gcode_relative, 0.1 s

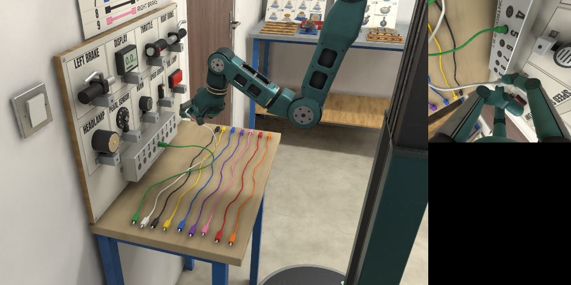R 512 -65 979, 71 -28 -65, 58 -29 76, 22, tips 0 30 106, 12 7 151, -13 7 151. Base. Camera 116 970 1511, 25 -83 -50, -96 -29 0

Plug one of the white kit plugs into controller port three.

G91 G1 X0.5 Y22.2 Z-2.7 A-0.1 B0.5 C3.2 S7.1
